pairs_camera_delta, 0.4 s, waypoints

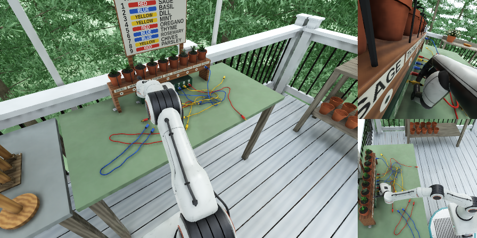R -91 -159 1170, -4 33 94, 85 -48 20, 0, tips 25 51 154, 26 79 157, 9 64 88, -15 61 79, -31 60 72. Base. Head -33 44. Camera 721, 0 -72 -69

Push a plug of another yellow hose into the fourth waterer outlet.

position x=-5 y=-5 z=+2 rotation rx=+0.1 ry=+0.0 rz=+0.0 grip=+1 thumb thumb_x=+2 thumb_y=+10 thumb_z=-5 index index_x=+2 index_y=-9 index_z=-5 middle middle_x=+0 middle_y=+0 middle_z=+1 ring ring_x=+0 ring_y=+0 ring_z=+0 little little_x=+0 little_y=+0 little_z=-1 | base forward=+0 left=+0 turn_left=+0.0
